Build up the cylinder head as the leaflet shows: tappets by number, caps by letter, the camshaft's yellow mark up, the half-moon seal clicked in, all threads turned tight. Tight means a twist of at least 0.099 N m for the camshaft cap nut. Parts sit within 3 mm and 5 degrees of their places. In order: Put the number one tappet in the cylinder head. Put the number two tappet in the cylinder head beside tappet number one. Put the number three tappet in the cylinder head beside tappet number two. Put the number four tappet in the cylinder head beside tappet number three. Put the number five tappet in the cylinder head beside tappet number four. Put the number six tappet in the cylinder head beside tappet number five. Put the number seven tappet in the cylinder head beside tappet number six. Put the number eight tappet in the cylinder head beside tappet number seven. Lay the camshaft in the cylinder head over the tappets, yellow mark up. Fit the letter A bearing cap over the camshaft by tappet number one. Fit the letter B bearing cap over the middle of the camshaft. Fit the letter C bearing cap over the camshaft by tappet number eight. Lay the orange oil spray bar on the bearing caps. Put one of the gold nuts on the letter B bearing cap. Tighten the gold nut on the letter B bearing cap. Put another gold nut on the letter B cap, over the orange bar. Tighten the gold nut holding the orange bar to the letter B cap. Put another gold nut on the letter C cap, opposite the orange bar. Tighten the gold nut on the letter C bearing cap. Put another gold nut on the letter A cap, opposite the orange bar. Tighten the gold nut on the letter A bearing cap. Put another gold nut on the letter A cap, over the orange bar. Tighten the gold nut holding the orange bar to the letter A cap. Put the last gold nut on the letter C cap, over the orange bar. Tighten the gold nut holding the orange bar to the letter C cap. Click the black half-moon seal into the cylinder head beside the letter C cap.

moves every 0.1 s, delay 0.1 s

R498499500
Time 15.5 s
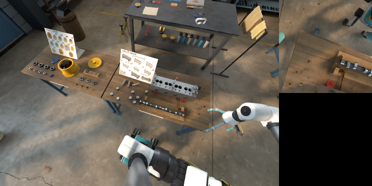C563 R629688283500600500412500547175t500404700i583548700m417548700e625604195

R498498500t500506500i495497500m505497500
R498496500t500512500i490494500m510494500
Rt500512500i490494500m510494500
R499496499t500511500i491495500m509495500
Rt500511500i490495500m510495500
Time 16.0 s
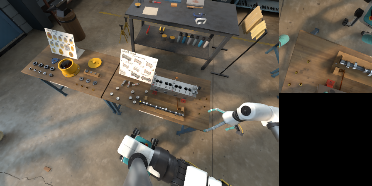C563 R629687283500600500412500547157t500415700i574542700m426542700e625604195

Rt500511500i490495500m510495500
Rt500511500i491495500m509495500
R498499500t500511500i491494500m509494500
Rt500511500i491494500m509494500
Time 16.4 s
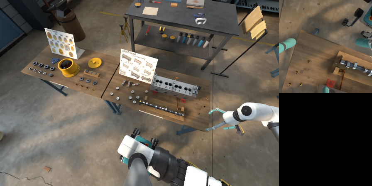C563 R629687283500600500412500547130t500429700i562536700m438536700e625604195

Rt500511500i490494500m510494500
R497498500t500511500i490495500m510494500
Rt500511500i490494500m510494500
Rt500511500i490494500m510494500
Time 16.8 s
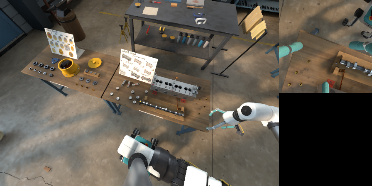C563 R629687283500600500412500547102t500444700i550529700m450529700e625604195

R497498499t500512500i490494500m510494500
Rt500512500i490494500m510494500
Rt500512500i490494500m511494500
Rt500505500i490494500m510494500
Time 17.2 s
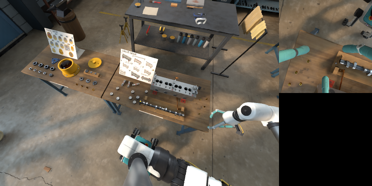C563 R629687283500600500412500547072t500459700i538522700m462521700e625604195

Rt500506500i495497500m505498500
Rt500501500i499500500 B501503503
Rt500510498i490495497m510494497 B505514512
Rt500502500i498499500m502499500 B509529525
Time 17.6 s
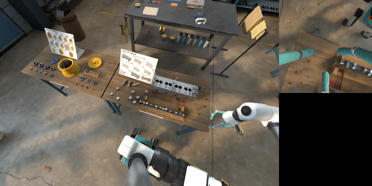C563 R629687283500600500412500547054t500467700i529517700m471517700e624604195

Rt500508498i491494498m509495498 B513543538
Rt500497501i504502501m496502501 B515553547
B517559551
Rt500495501i505503501 B517558551
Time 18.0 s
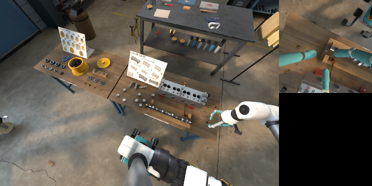C563 R625687285500600500412500547039t500473698i522513698m478513698e620602199

B516552548
B514542540
B510529528
R506501495 B505513514
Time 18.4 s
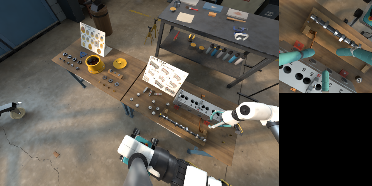C563 R629686283501600499412501547050t500468699i527515699m473515699e627603193

hold
hold
hold
hold
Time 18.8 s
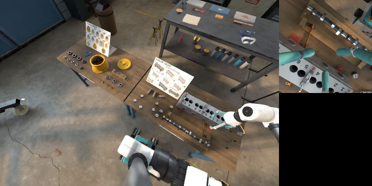C563 R631687282500600500412500547050t500468699i527515699m473515699e628605193

hold
hold
hold
hold
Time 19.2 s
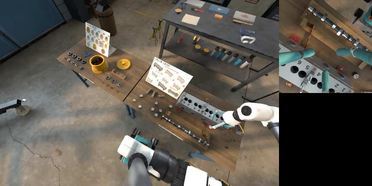C563 R629687283500600500412500547050t500468699i527515699m473515699e624604195

hold
hold
R499500500 B500500500
R498507500e495498501
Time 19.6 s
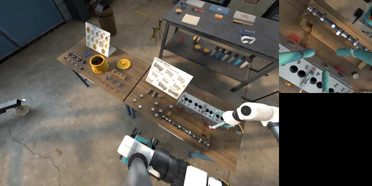C563 R629687283500600500412500547050t500468699i527515699m473515699e625604195

R498516500e490498503
R498525500e487501505
R499530500e488507505
R499530500500500500500e490510505
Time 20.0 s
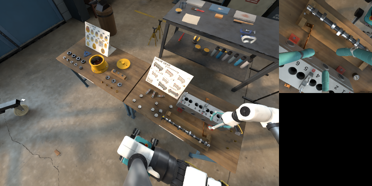C563 R628688282500600499412500547050t500468699i527515699m473515699e622599195

R498526500e490511504
R498517499e488510501
R498507499e490504500
hold
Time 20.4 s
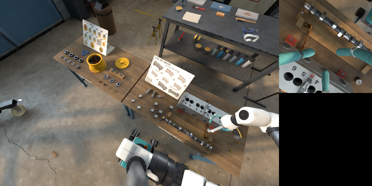C563 R625689277500600499412500547050t500468699i527515699m473515699e615593192

hold
hold
hold
hold
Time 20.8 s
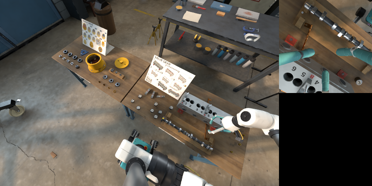C563 R625687276500600500412500547050t500468699i527515699m473515699e612590190

R497487500
R494477504
R483483518500497499500
R469500534500493499500e505496533
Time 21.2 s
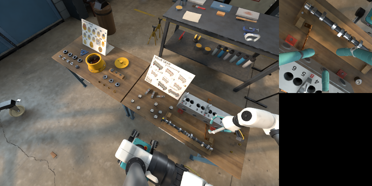C563 R624684276500600499412500547050t500468699i527515699m473515699e611589190

R458517549500485500500e513502550
R452527557500477500500e520512559
R450530558501470500500e522519563
R448531559501464501500e523527566
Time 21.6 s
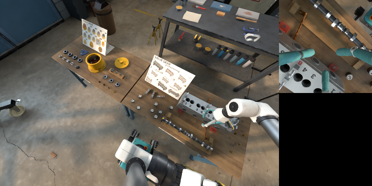C563 R616686287501600499408501538050t500468699i527515699m473515699e613588205

R448531559501461501500e521532568
R449531559501458501500e517537571
R449532559501458501500e513541571
R449532558502458501500e504539571
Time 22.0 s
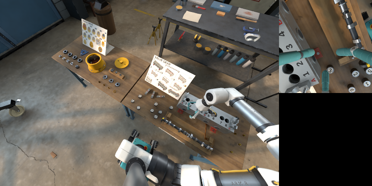C563 R598697308501600498400501493050t500468699i527515699m473515699e619596228

R451535555502460501500e495534569
R456541550502462500500e496544564
R468552535501466500500e502551550
R482562519501472500500e509556534
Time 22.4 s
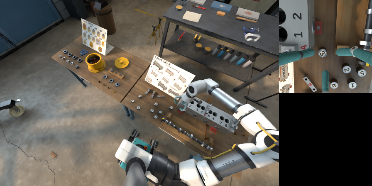C563 R582709327500600499414500449050t500468699i527515699m473515699e619607251

R494562507501481500500e511549519
R498552500501489500500e510539510
R499533499
hold
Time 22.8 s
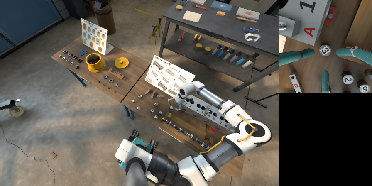C563 R578728332500600499430500429050t500468699i527515699m473515699e621623261

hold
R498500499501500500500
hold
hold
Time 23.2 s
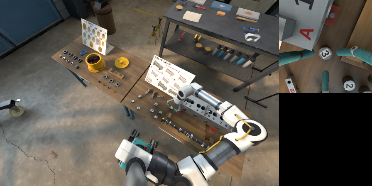C563 R578732332500600500431500428050t500468699i527515699m473515699e622626262

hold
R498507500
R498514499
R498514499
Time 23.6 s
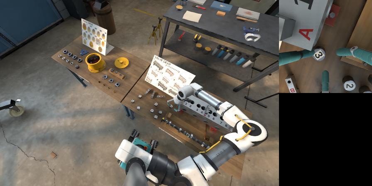C563 R578733332500600500431500428050t500468699i527515699m473515699e622626261

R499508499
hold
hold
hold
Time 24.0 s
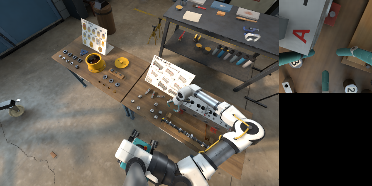C563 R578737331500600500431500428050t500468699i527515699m473515699e622627262

hold
hold
R499486500
R499471499e503492491
R498451497501499500500e503481484
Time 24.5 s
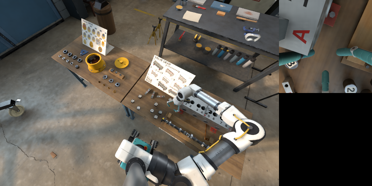C563 R578735331500600500431500428050t500468699i527515699m473515699e622627262

R497438491500497501500e505477477
R497433477500494500500e508472466
R496435461500491500500e512475456
R495449442499488500500e517482446
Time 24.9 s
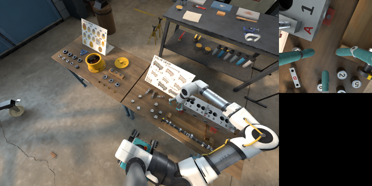C563 R578716327500600501434501425050t500468699i527515699m473515699e623620255

R494464428499487500500e520491439
R494478420499486500500e520500436
R494486418499487500500e519506434
R493490424499489500500e517511438
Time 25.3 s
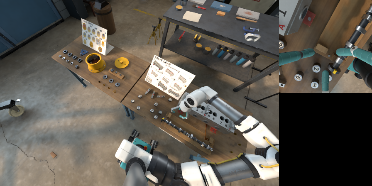C563 R576705305500600502445501416050t500468699i527515699m473515699e628615237

R494493434499491500500e513513445
R495496457e508511464
R497498477
hold
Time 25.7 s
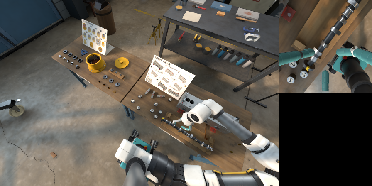C563 R575703287500600502453502412050t500468699i527515699m473515699e632618220

R498499499
hold
R498499500499500500500
hold
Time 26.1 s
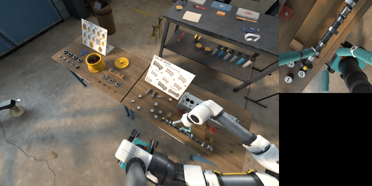C563 R575703285500600501453501412050t500468699i527515699m473515699e633618219

hold
R499499499
R500498499
R502498499500501500500
R505498499501502499500
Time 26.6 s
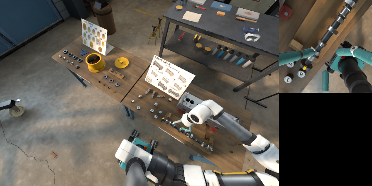C563 R575703285500600500453500411050t500468699i527515699m473515699e633618219

R508497498501503499500e501502486
R512497497501504499500e501501482
R514496496501505499500e501501479
R517495495501506499500e501502476
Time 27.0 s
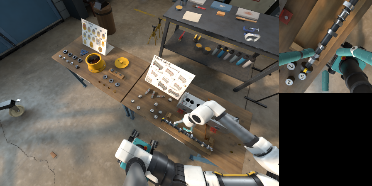C563 R578702285500600501451501413050t500468699i527515699m473515699e633618216

R520495495501507499500e501503474
R522495494502508499500e500505472
R523495493502508500500e500506468
R524495492502509500500e500507466
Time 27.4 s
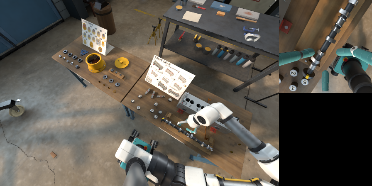C563 R584701283501600502445502417050t500468699i527515699m473515699e633618209

R525495490502509501500e500512465
R525496490503510501500e499514464
R525497489503510502500e499517463
R523498489503510502500e499519464
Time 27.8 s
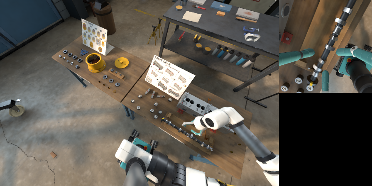C563 R593700281500600505436504423050t500468699i527515699m473515699e632621198

R522499489503510503500e499523465
R520502489504509504500e498528466
R517504491504509506500e499533467
R514506492505508507500e498537471
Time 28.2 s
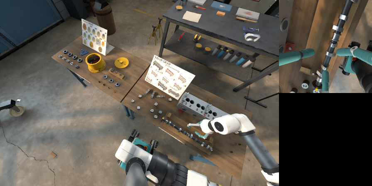C563 R600700277497600509428504431050t500468699i527515699m473515699e631627187

R510507495505507508500e499541474
R506509498505505508500e500545478
R501510501505503509500e500547486
R497512505505502509500e502550492
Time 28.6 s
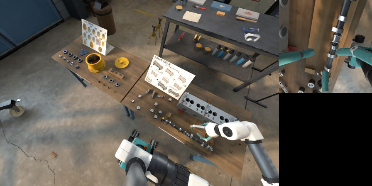C563 R604702276490598515422502437050t500468699i527515699m473515699e631638178

R493512509505500510500
R488513514505498510500
R484512518505497510500
R479511522505495510500
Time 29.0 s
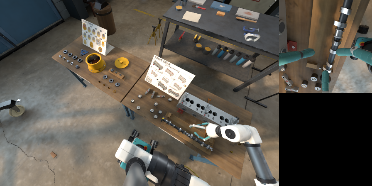C563 R602706278479595521422496438050t500468699i527515699m473515699e631649176

R475509525505493509500
R471508529505491508500
R467506531505489507500
R464504533505488506500
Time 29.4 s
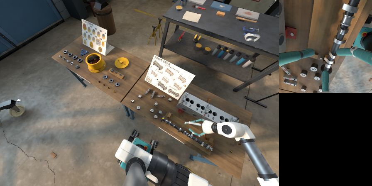C563 R594710286467592524427492432050t500468699i527516699m473515699e631634182

R461501533505486505500
R459499532505485504500
R458497531504484502500
R458496529504484500500
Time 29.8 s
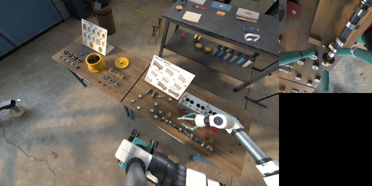C563 R582711296459589522439491422050t500468699i527516699m473515699e632621197

R458495527503483498500
R459494525502483497500
R461494522502483495500
R463494520501483494500
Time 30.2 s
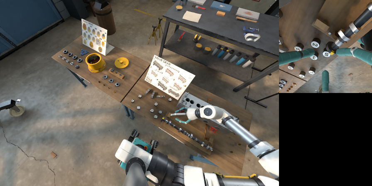C563 R569710305456589516455494411050t500468699i527516699m473515699e630612216

R466495517501484492500
R469495515501485491500
R472496513501485490500
R476497510500486489500
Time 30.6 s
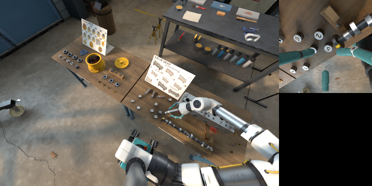C563 R559709311461592509471497404050t500468699i527516699m473515699e624604232

R480497509500487488500
R484497508500489488500
R487497507500490488500e484493525
R490498506500491488500e496509523
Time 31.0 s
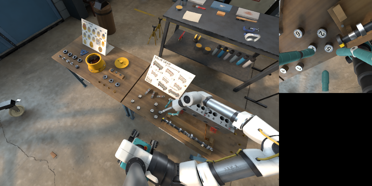C563 R553708313473596504486500401050t500468699i527516699m473515699e615597244

R493498505500492488500e506522521
R496498505500493489500
R498498504500494489500
R499498503499495490500
